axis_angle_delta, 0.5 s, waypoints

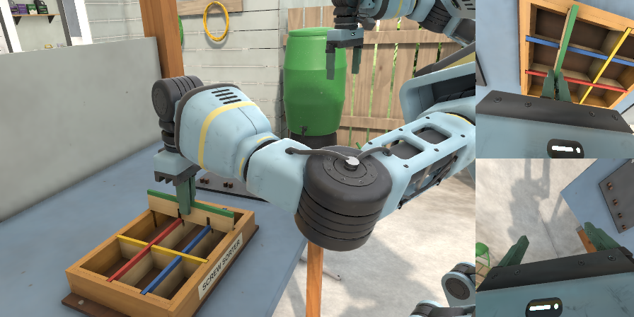R 504 15 1039, 0 0 -100, 0 100 0, 110. L 405 628 880, 5 3 -100, -42 91 1, 5. Base. Camera -111 894 1207, 73 -56 -38, -62 -78 -6

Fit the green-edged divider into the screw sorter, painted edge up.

left position: -0.1 0.0 -1.1; rotation: -0.44 0.90 0.03 1.7; gripper: 0.0
base: 0.0 0.0 0.0
